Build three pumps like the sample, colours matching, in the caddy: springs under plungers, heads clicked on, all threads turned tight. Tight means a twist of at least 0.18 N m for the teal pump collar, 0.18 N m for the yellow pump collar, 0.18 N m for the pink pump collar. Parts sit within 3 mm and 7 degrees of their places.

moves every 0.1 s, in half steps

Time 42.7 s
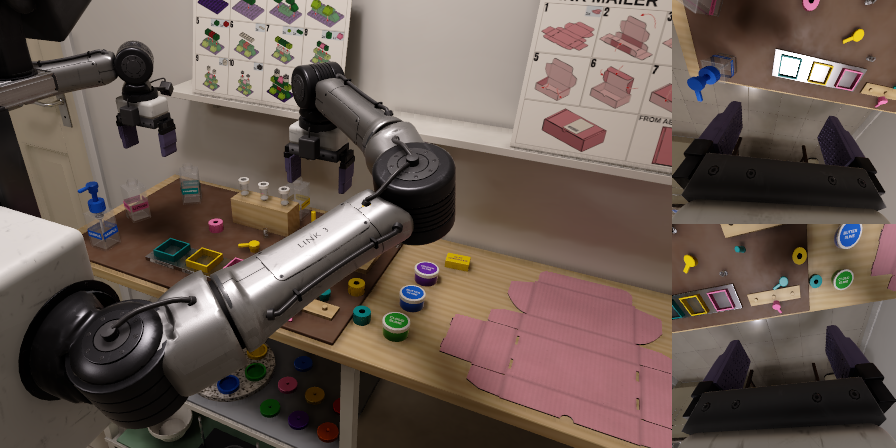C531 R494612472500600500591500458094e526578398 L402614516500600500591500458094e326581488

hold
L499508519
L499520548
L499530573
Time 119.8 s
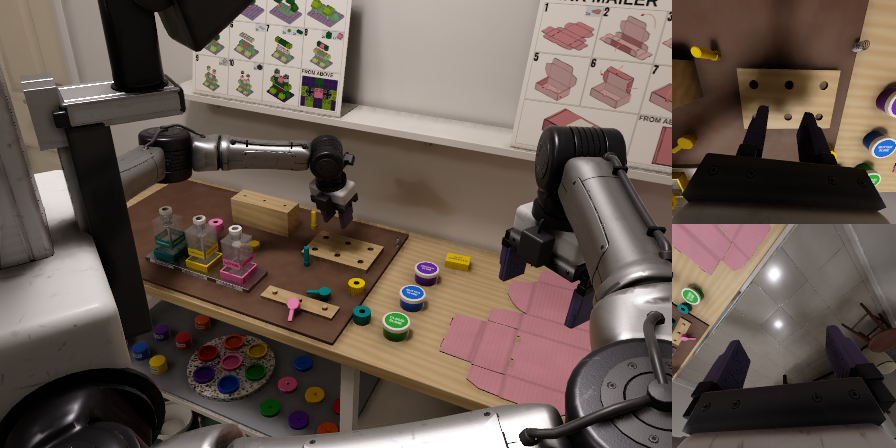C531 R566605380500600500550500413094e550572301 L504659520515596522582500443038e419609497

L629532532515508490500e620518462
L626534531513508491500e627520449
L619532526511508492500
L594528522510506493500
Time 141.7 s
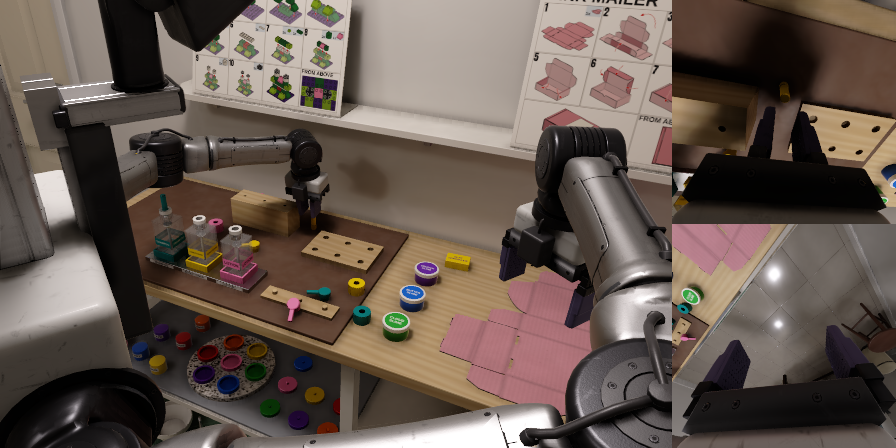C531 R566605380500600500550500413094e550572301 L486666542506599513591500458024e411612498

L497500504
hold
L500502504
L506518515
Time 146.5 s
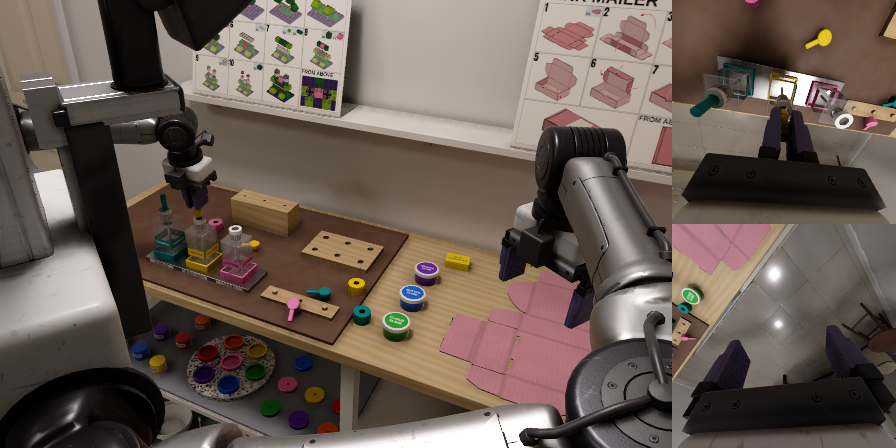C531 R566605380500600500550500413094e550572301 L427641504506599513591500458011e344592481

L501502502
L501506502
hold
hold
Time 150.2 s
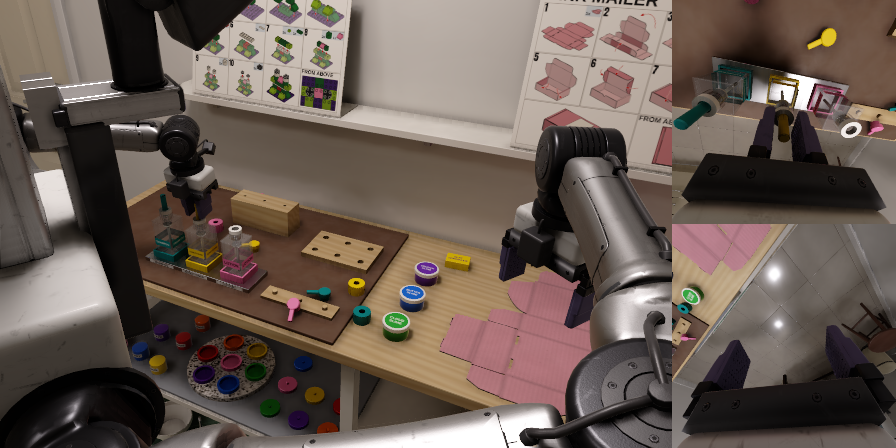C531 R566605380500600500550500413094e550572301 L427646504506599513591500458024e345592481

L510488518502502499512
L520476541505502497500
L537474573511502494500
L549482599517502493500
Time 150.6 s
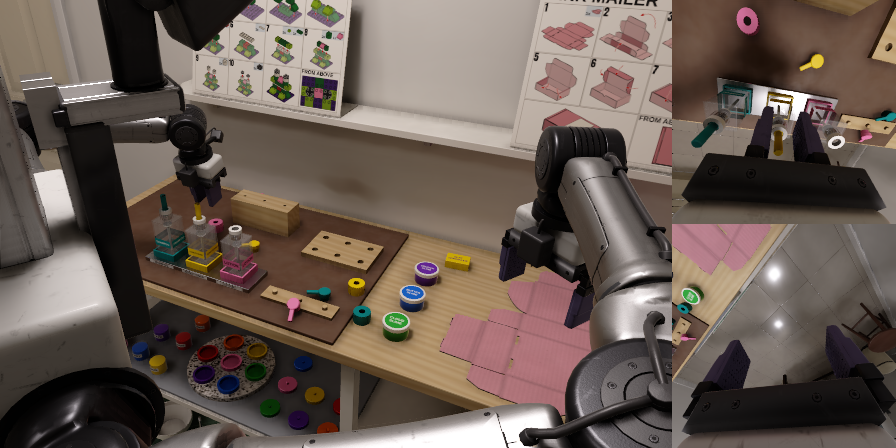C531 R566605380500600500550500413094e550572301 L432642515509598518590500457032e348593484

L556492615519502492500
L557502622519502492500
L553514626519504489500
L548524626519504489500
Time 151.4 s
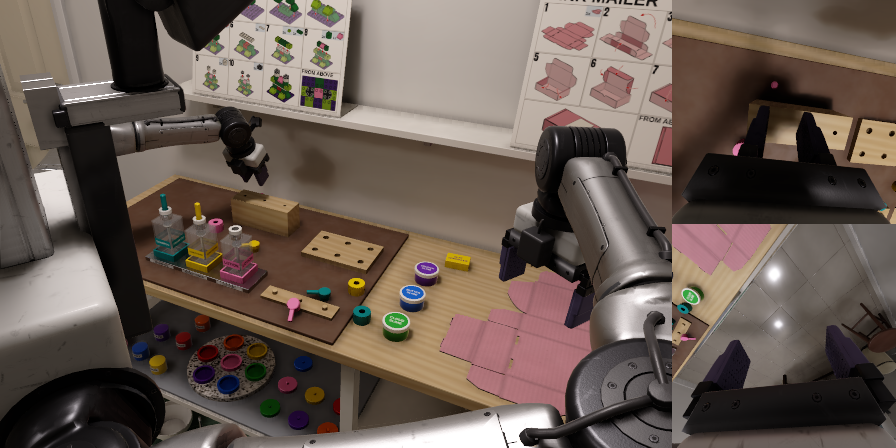C531 R566605380500600500550500413094e550572301 L451652561520590539589500455036e375603496

L516564580500496500500
L507556555489496506500
L499540528481496511500
L494528510476498511500
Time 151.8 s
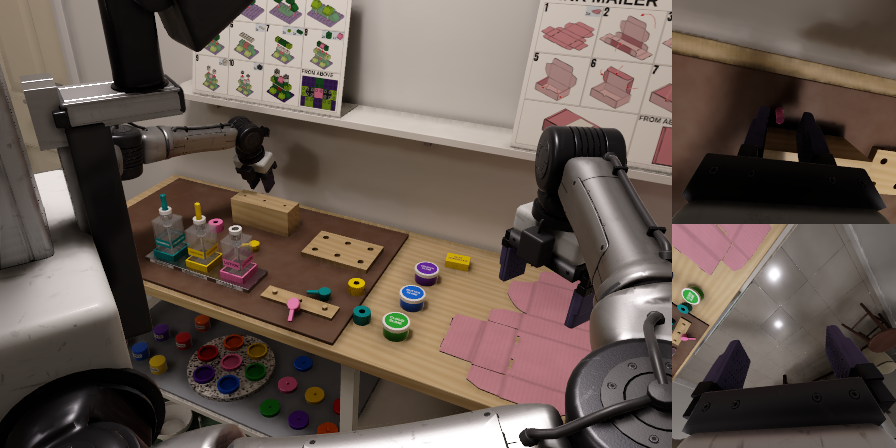C531 R566605380500600500550500413094e550572301 L453664574514594531591500458036e391608499

L496514500483500507500
L497506499495500503500
hold
hold
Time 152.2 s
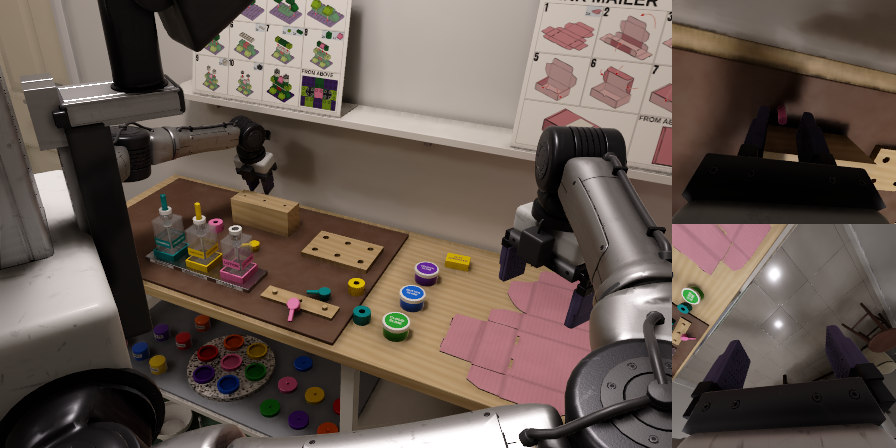C531 R566605380500600500550500413094e550572301 L452665574513596527591500458036e395609499

L501520502
L501540502500500500482
L502548499
L499540498
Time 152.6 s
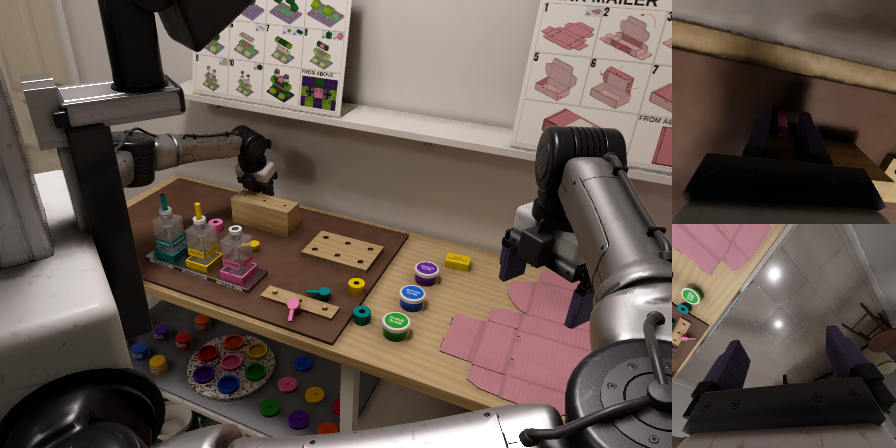C531 R566605380500600500550500413094e550572301 L452673574513596527591500458026e397612499

L500522500
hold
hold
L500498500500500500482
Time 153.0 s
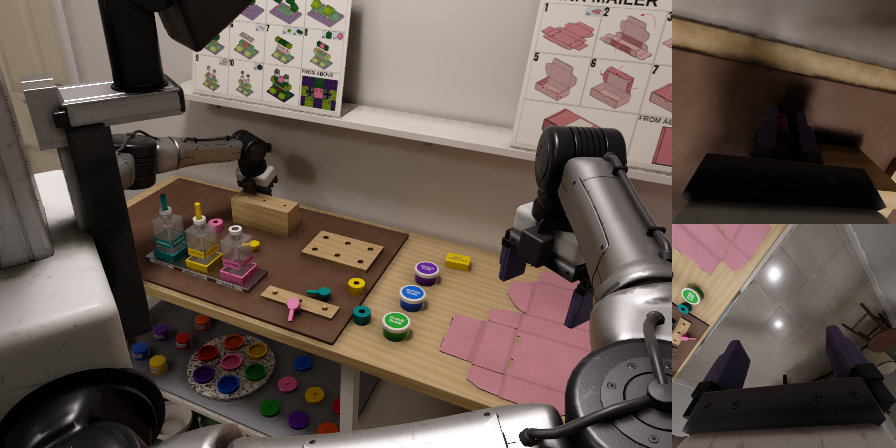C531 R566605380500600500550500413094e550572301 L452675574513596527591500458013e397613498

hold
L500500500
hold
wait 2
L505480502505500497500
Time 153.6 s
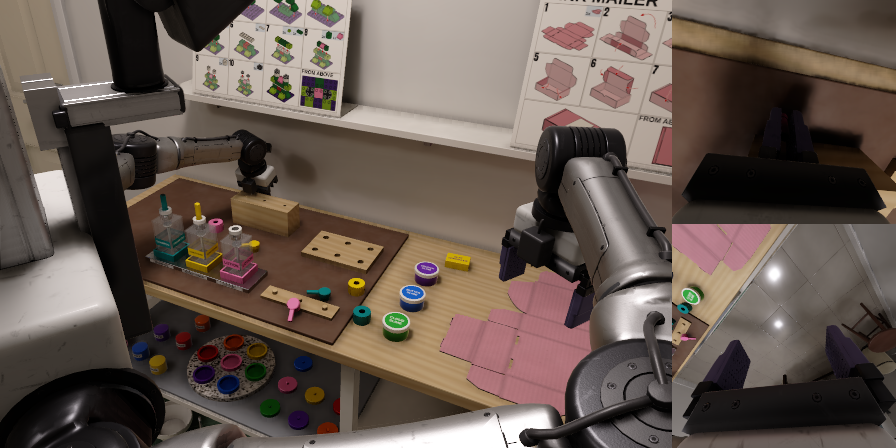C531 R566605380500600500550500413094e550572301 L452674574513595527591500458011e397613499

L514458504513500495500
L524434498524500489500
L531422486531500486500
L525420454529500486500
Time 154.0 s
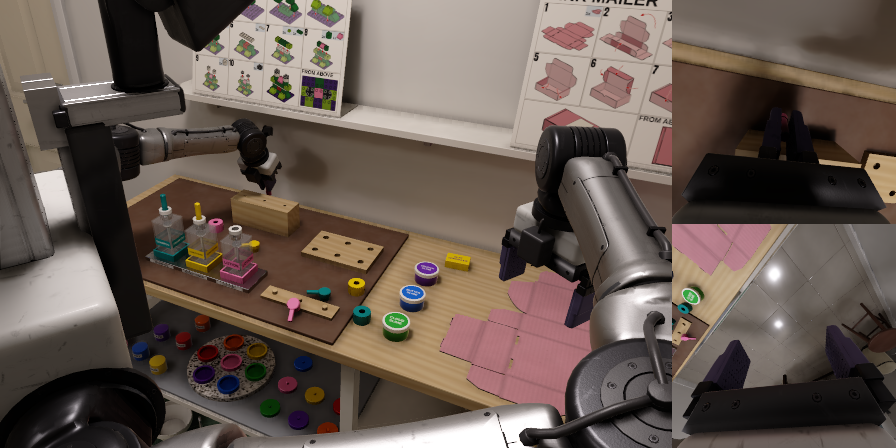C531 R566605380500600500550500413094e550572301 L457663573519589541591500458011e389608499

L514426426519502489500
L502440399
L493452386500502500500
L488462377493502504500
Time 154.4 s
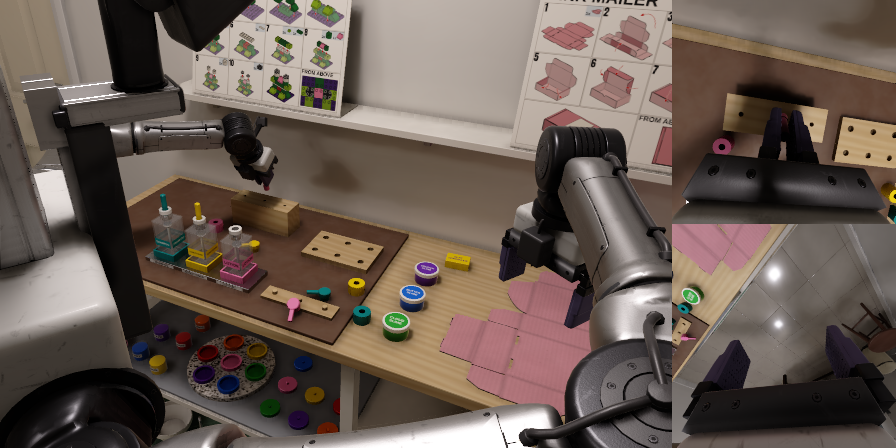C531 R566605380500600500550500413094e550572301 L458649554523584549590500457011e374603496

L484466374488502507500
L483470373483500507500
L482474371481500508500
L481478369480500509500
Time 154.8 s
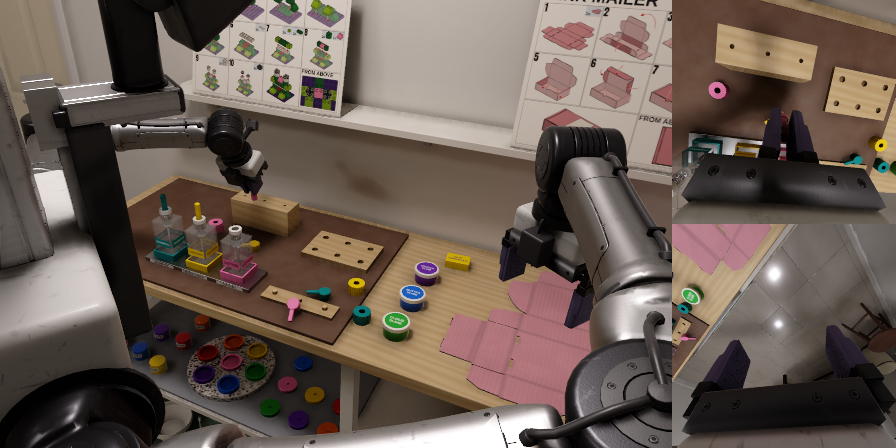C531 R566605380500600500550500413094e550572301 L454642524519590540590500457011e365599493

L481482369481500511500
L481486376482498510500
L482490387484498509500
L487500414488498507500
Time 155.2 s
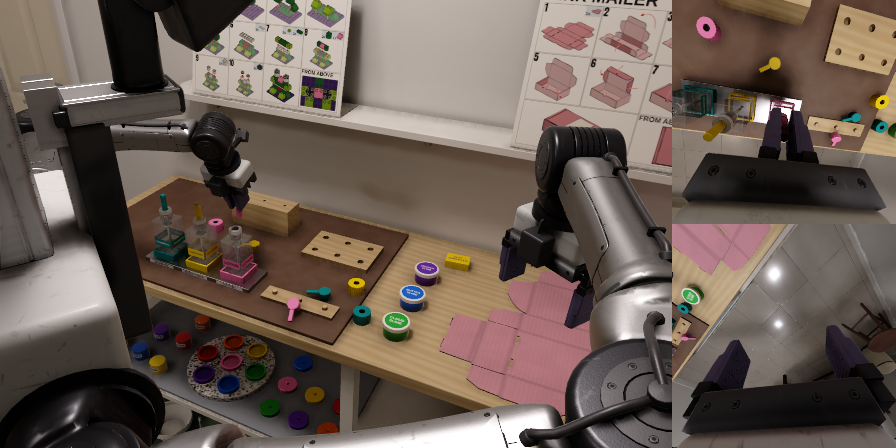C531 R566605380500600500550500413094e550572301 L450639500514594530591500458011e362597492

L492510443491500505500
L495512471
hold
hold
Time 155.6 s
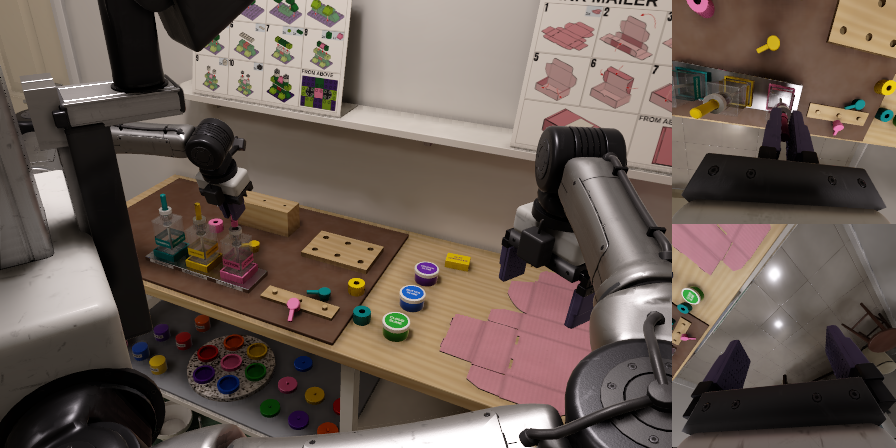C531 R566605380500600500550500413094e550572301 L449640494513595527591500458011e362597492

hold
L502502499
L501506497
hold
L500502500
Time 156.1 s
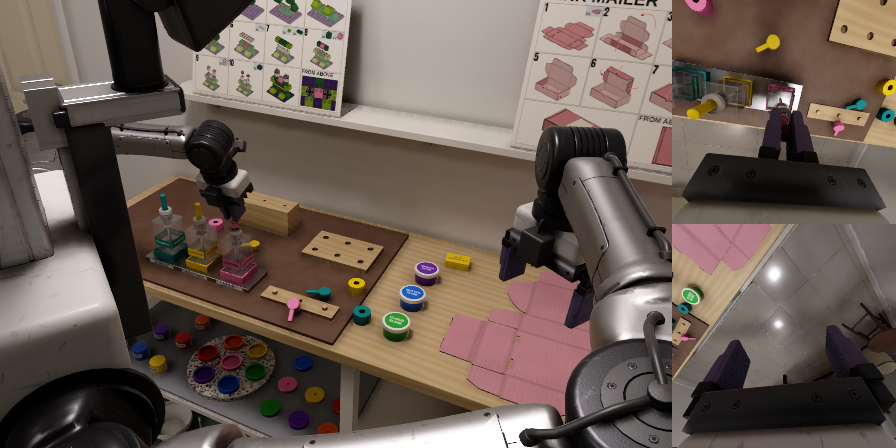C531 R566605380500600500550500413094e550572301 L449641494512595527591500458011e362598492

hold
hold
L500508500
L500516500
hold
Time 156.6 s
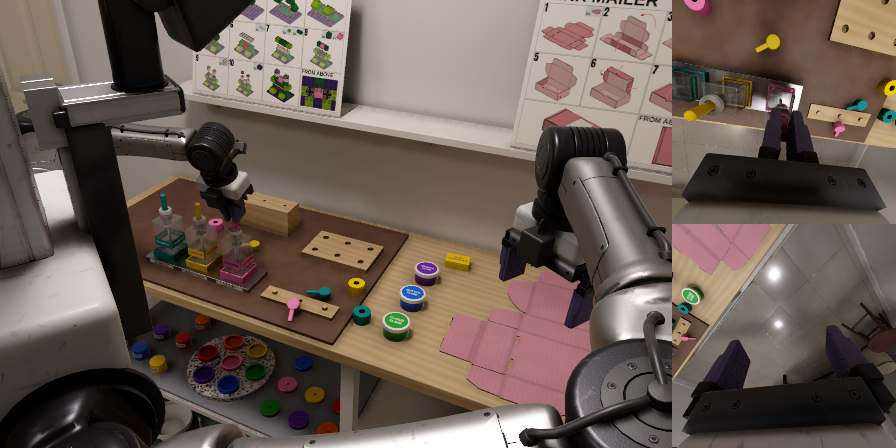C531 R566605380500600500550500413094e550572301 L449642494512595527591500458011e362598492

hold
hold
L499510498
L499514498
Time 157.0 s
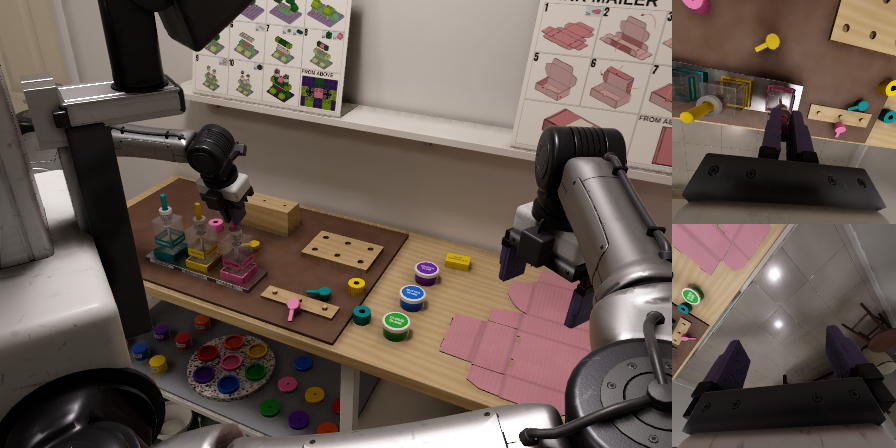C531 R566605380500600500550500413094e550572301 L449643494513595527591500458011e362598492

L499518498
L499520498
L499522498
L499520498
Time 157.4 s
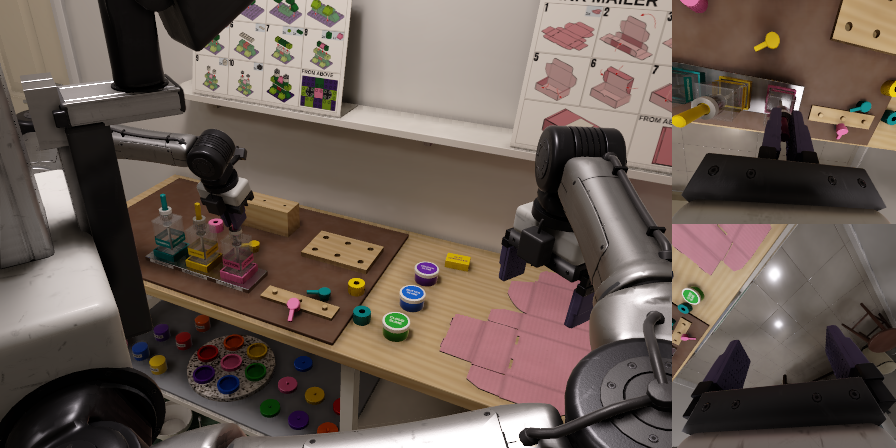C531 R566605380500600500550500413094e550572301 L449646494513595528591500458011e362598492

L498518496498500501500
hold
hold
L499508498
L500500500
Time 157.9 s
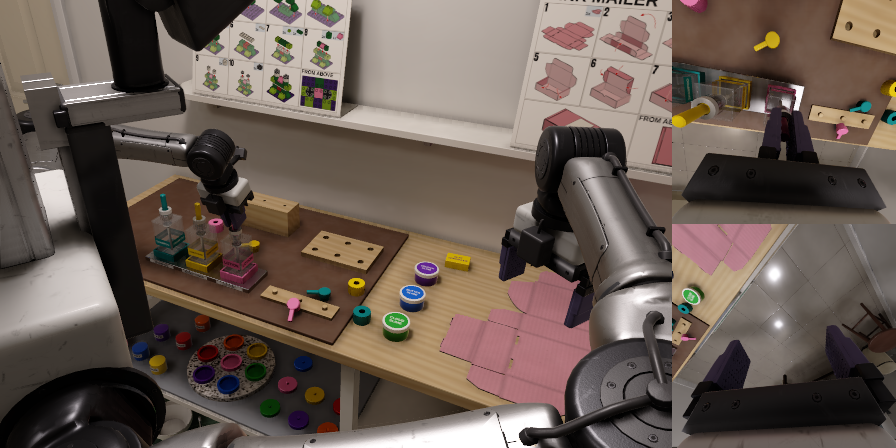C531 R566605380500600500550500413094e550572301 L449645494513595527591500458011e362598492

L500494500
L500488500
hold
hold
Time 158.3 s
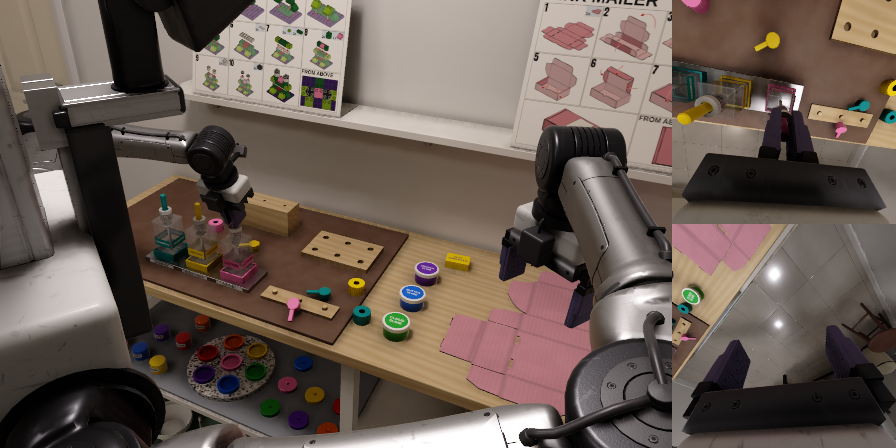C531 R566605380500600500550500413094e550572301 L449644494512596527591500458011e362598492

hold
L500506500
L499510503500500500513
hold
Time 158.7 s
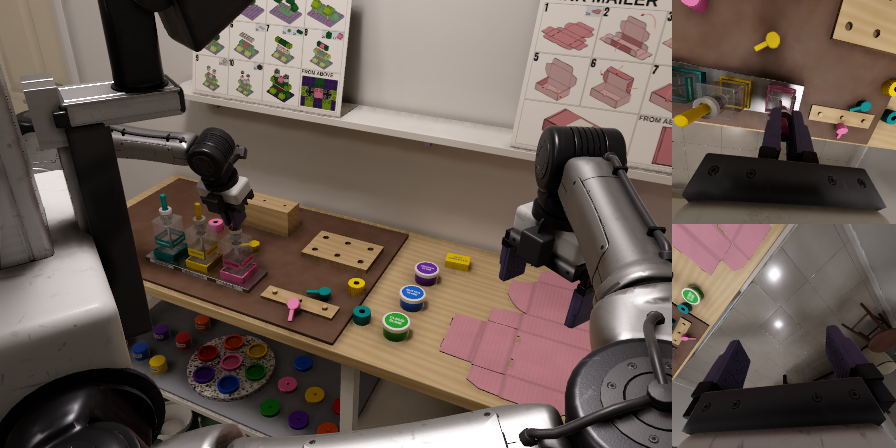C531 R566605380500600500550500413094e550572301 L449645494512596527591500458011e362598492

L500504500
hold
hold
hold
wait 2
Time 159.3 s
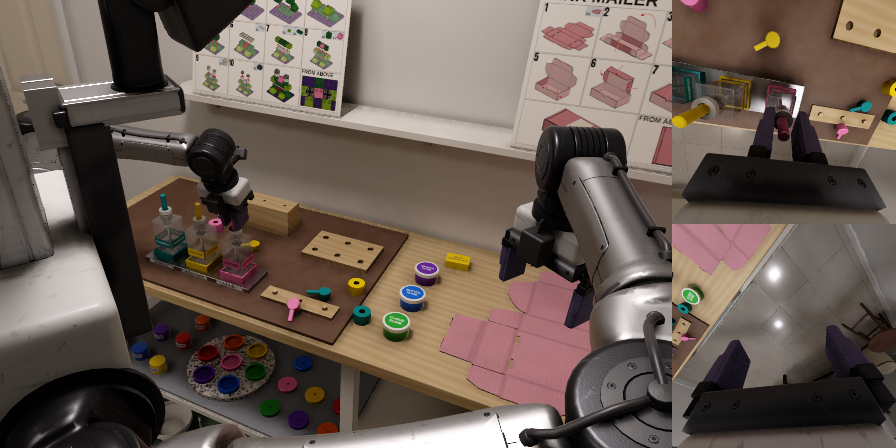C531 R566605380500600500550500413094e550572301 L449645494512596527591500458024e362598492

L507470496498504501536
L517442489496510502500
L536440478495524503500
L553464467493536504500
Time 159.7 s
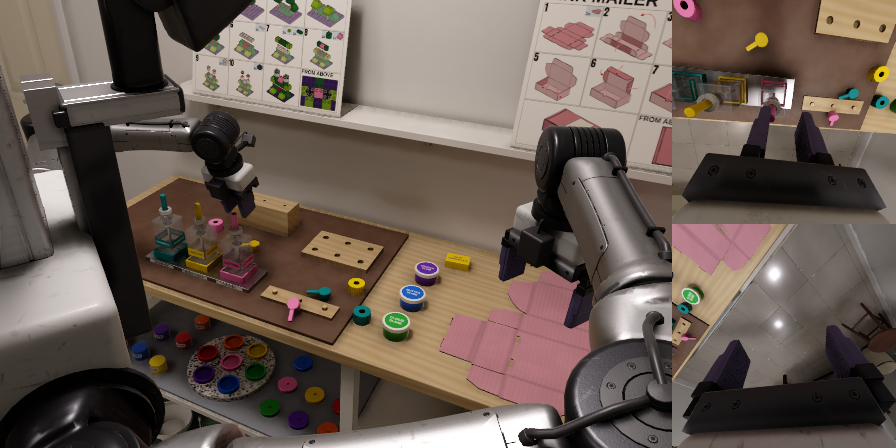C531 R566605380500600500550500413094e550572301 L452637492513596524587500450032e366598493

L573492454489550506500
L589514447489560508500
L598534447491564509500
L601546447492566511500
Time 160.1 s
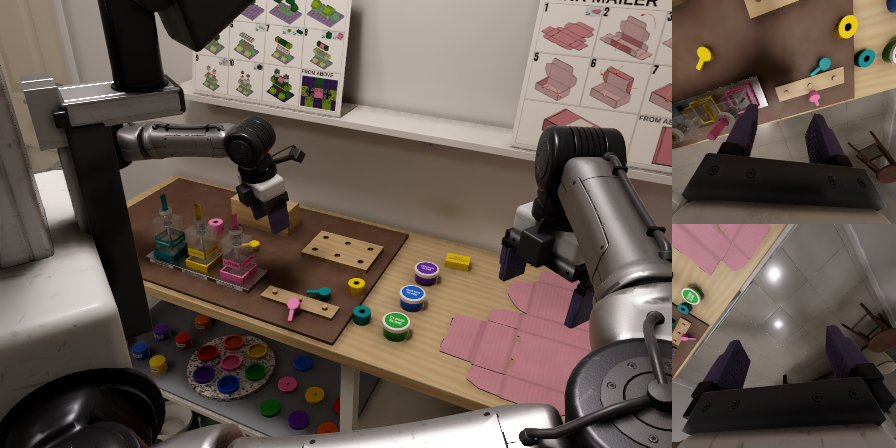C531 R566605380500600500550500413094e550572301 L472640480515598510555500417060e385604498

L599556451494566510500e616534508
L598560454496564509500e612532501
L598562458499562510500
L596564459499562510500
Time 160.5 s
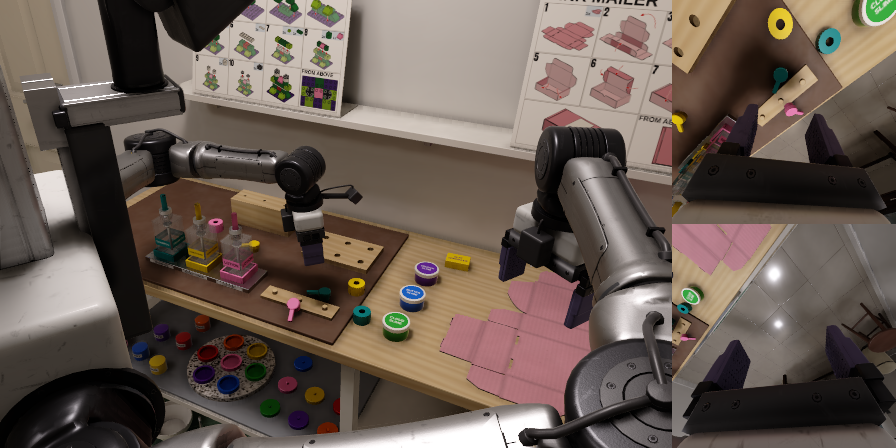C531 R566605380500600500550500413094e550572301 L492652471509600501512500401060e409612498

L596564459499564510500
L593566461500562509500
L587566464502558508500
L577566470504550507500
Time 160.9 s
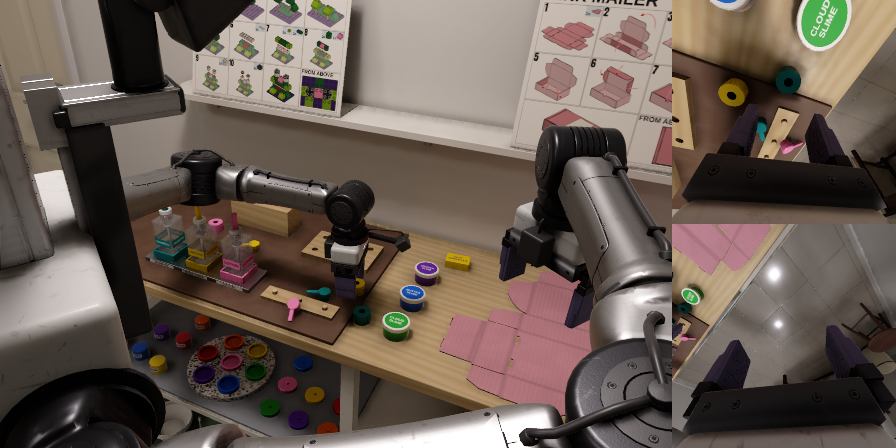C531 R566605380500600500550500413094e550572301 L511666462501600499469499405060e432619492

L555558479502536504500
L533548489501520502500
L511528499502508499500
L503510501502502499500
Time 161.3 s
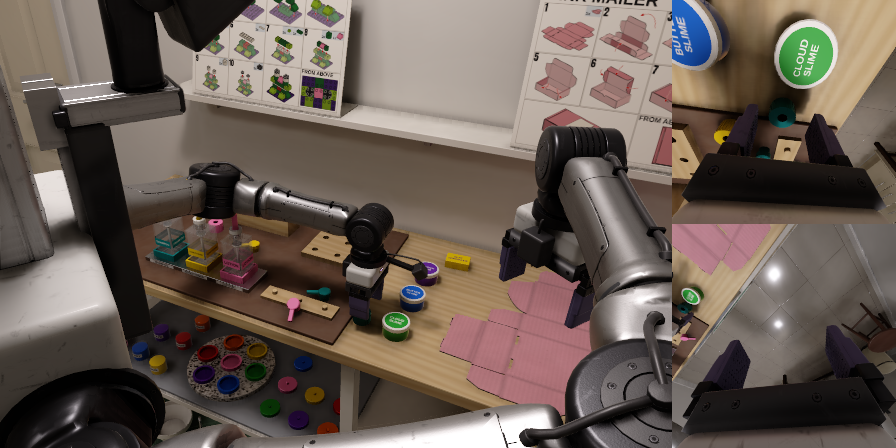C531 R566605380500600500550500413094e550572301 L517674460500600500456500410060e441623487

hold
hold
hold
hold
Le502484504
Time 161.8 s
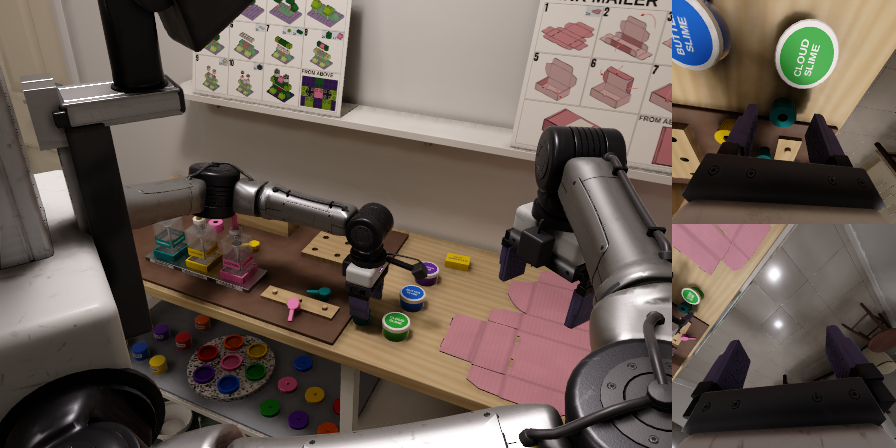C531 R566605380500600500550500413094e550572301 L517674460500600500457500410060e440623487

Le504470507
Le507460508
Le507456508
Le510452506
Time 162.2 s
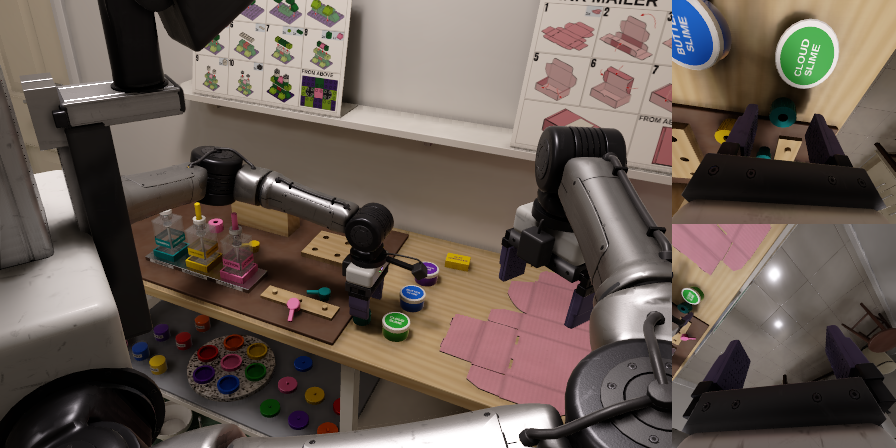C531 R566605380500600500550500413094e550572301 L517674460500600500457500410060e442616488

hold
hold
hold
L499520498e505502497
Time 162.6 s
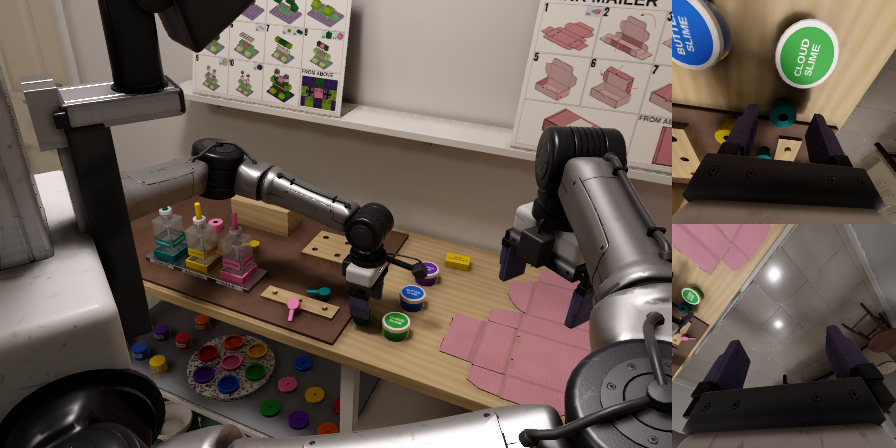C531 R566605380500600500550500413094e550572301 L517674460500600500457500410060e442612489

L499540498500500500495
L499546498
L499536498
L501520502
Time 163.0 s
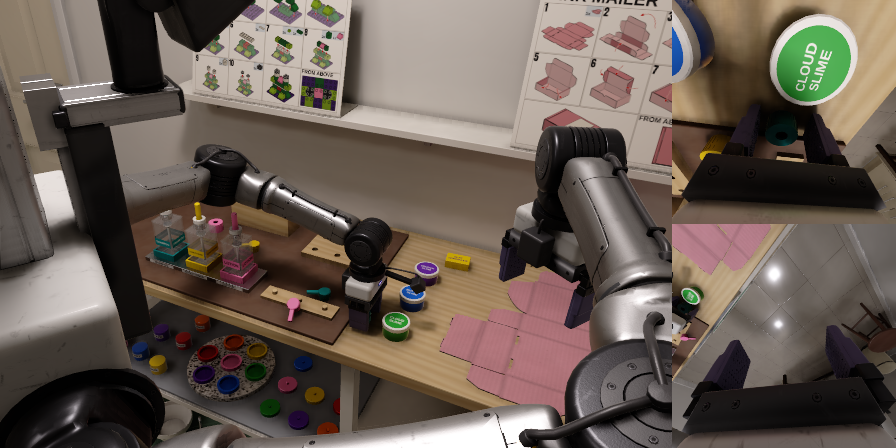C531 R566605380500600500550500413094e550572301 L517682460500600500457500410055e443615488

L501508502500500500495
L500500500
L499498498500500500495
hold
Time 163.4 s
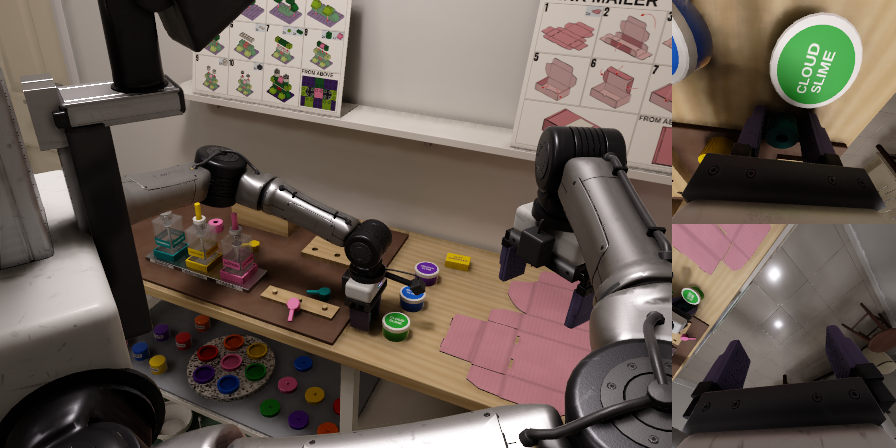C531 R566605380500600500550500413094e550572301 L517683460500600500457500410045e443616488

L500500500500500500495
hold
L500500500500500500495
hold
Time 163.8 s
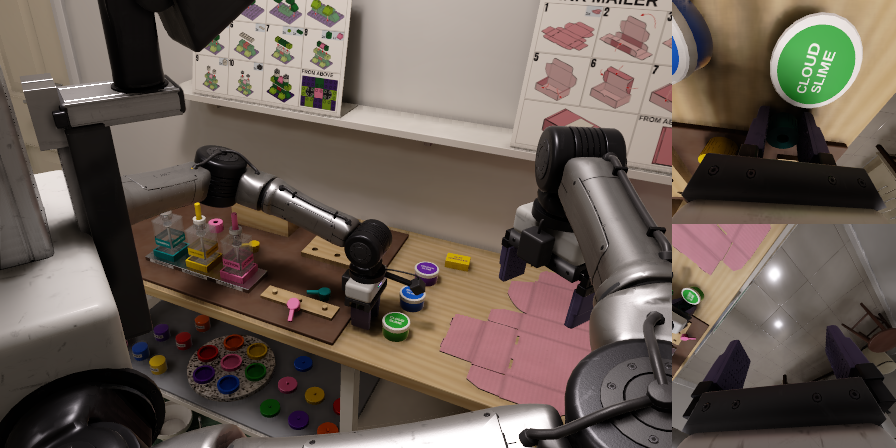C531 R566605380500600500550500413094e550572301 L517683460500600500457500410035e443616488

L500500500500500500495
hold
hold
hold
L492474502500496500500
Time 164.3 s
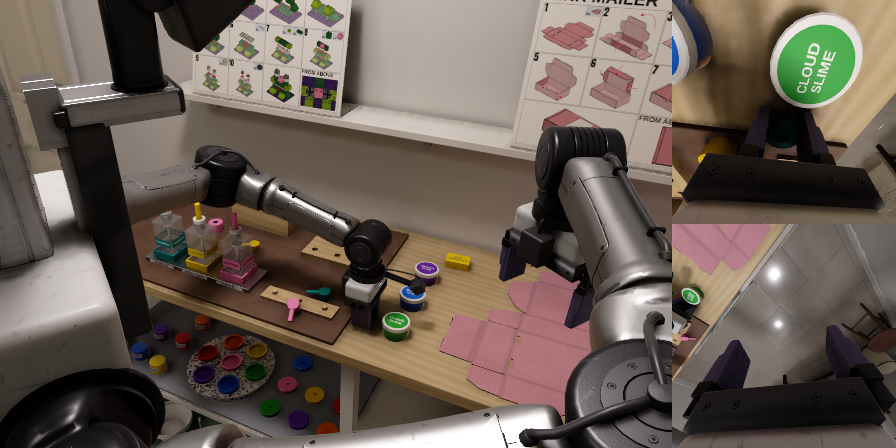C531 R566605380500600500550500413094e550572301 L517683460500600500457500410035e443616488

L478448505500488500500
L448432513500472500500
L418434517500456500500
L397438520500446500500
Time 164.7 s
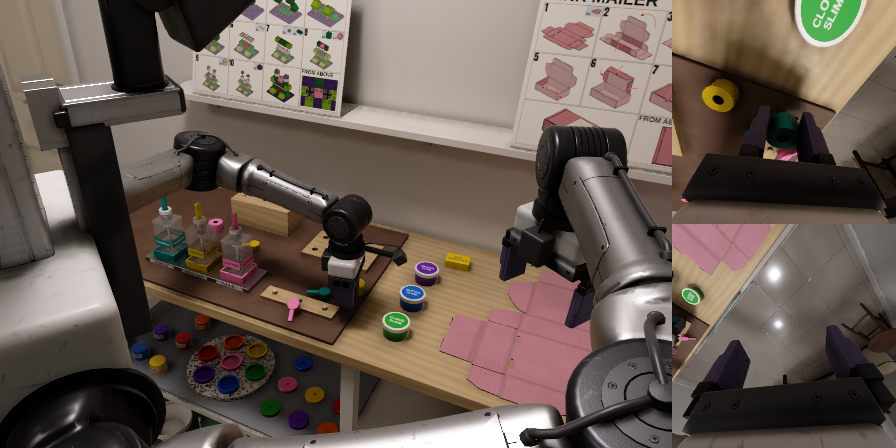C531 R566605380500600500550500413094e550572301 L505669462501600500479500402035e433610493

L389444522499442503500e391468534
L384448525499438503500e387466527
L385450526498438501500
L384452529498438501500
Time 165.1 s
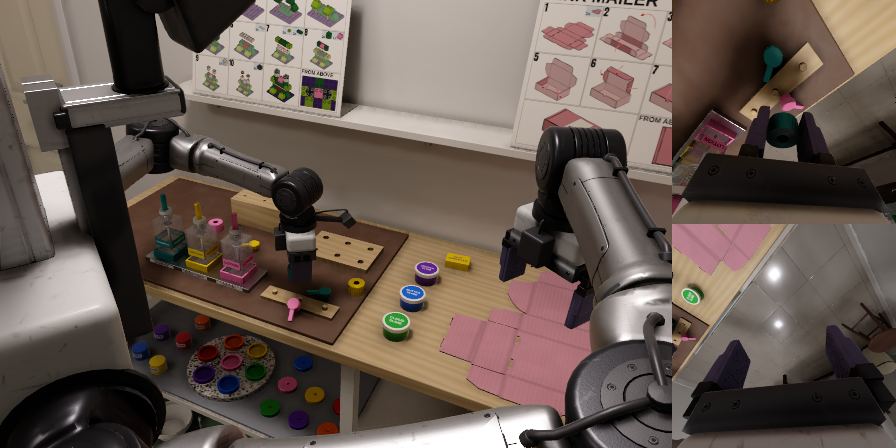C531 R566605380500600500550500413094e550572301 L481658468501600500522500402035e410604499

L382452530498436501500
L385452535501436502500
L387454539501436502500
L388454545500436500500
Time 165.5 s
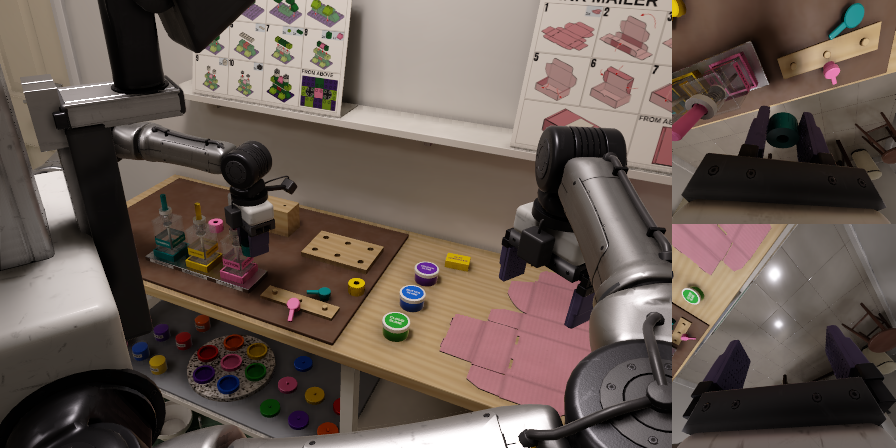C531 R566605380500600500550500413094e550572301 L458648475500600500563500422035e383599498

L389456551500436500500
L393460558500438500500
L396462564498438501500
L399466569500438500500
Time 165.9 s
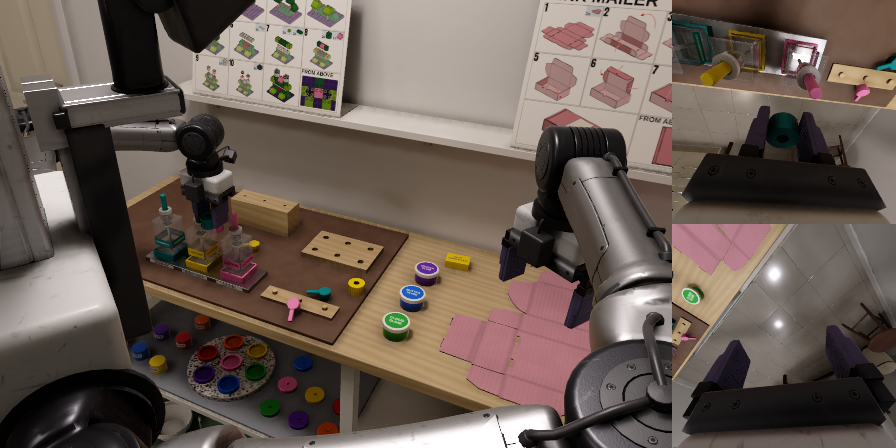C531 R566605380500600500550500413094e550572301 L436640488501600500590499457035e356597489

L400470572501438502500
L403474578501438502500e427502449
L405478581500438500500e439506456
L413486579500442500500e454506461
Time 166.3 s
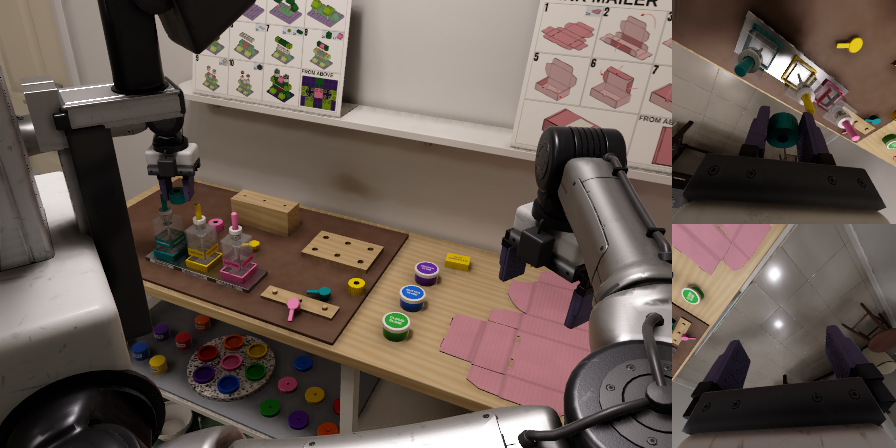C531 R566605380500600500550500413094e550572301 L416635504501600500600499501035e340597478

L422496574500448500500e469500472
L445510557501462502500e482500483
L465520537501476502500
L486532517
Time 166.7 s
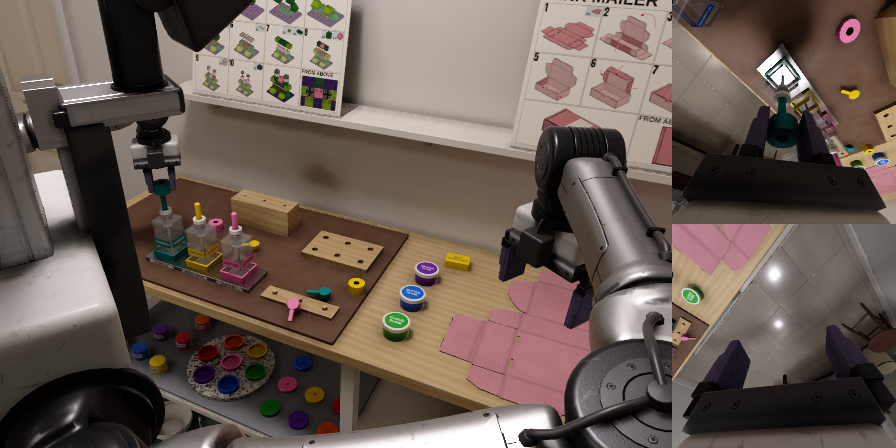C531 R566605380500600500550500413094e550572301 L405637515500600500597500526035e335597473

L496538505500496500500
L500528500500500500500
hold
hold
hold
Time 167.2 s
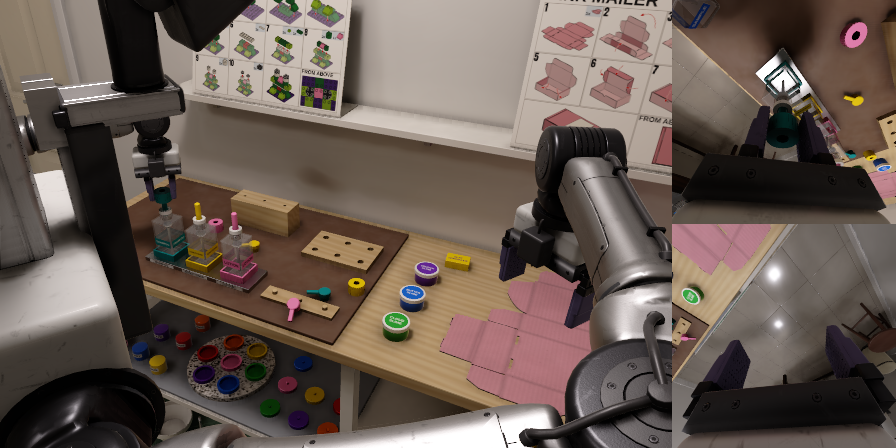C531 R566605380500600500550500413094e550572301 L405642515500600500597500526035e335597473

hold
L500504500495500498500
L498508501492500498500
L499512503
L500514500497500499500
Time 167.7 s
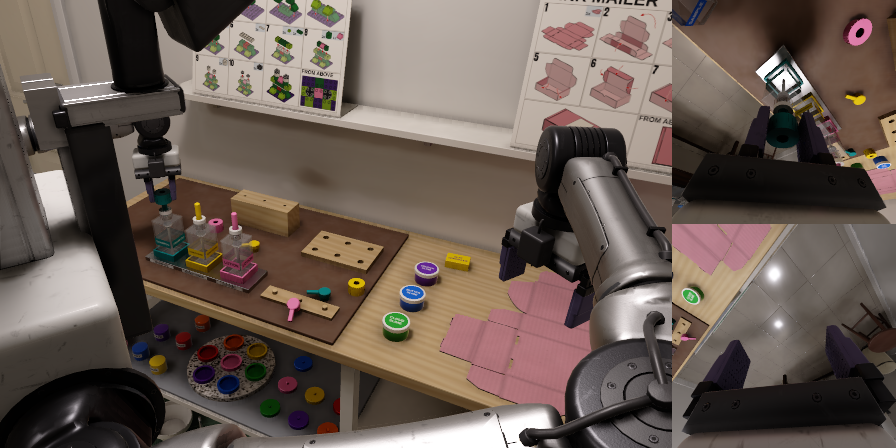C531 R566605380500600500550500413094e550572301 L405643515501600496597500526035e335597473

L500522500
L500528500
L500526500
L500522500
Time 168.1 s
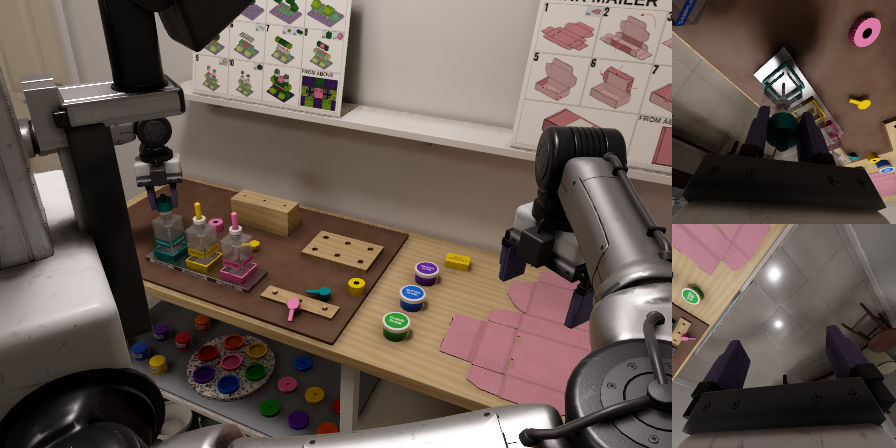C531 R566605380500600500550500413094e550572301 L405648515501600496597500526035e335596474

L500520500
L500518500
L500512500
hold
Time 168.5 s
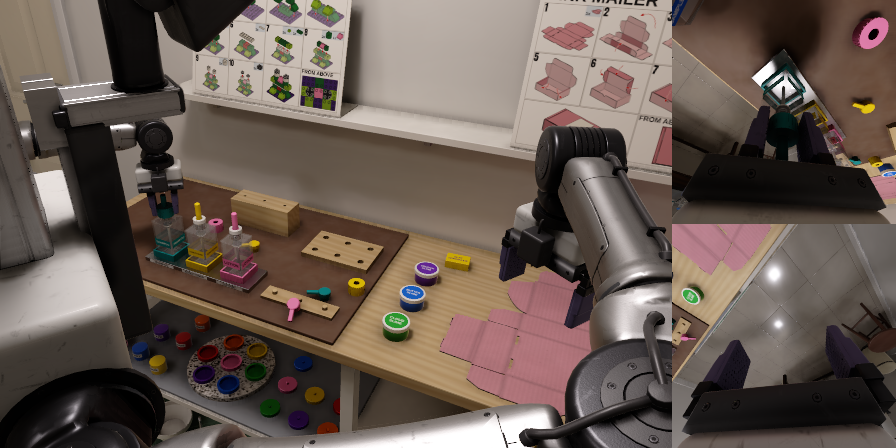C531 R566605380500600500550500413094e550572301 L405651515501600496597500526035e336596474

hold
L500502500500500500512
hold
hold
hold
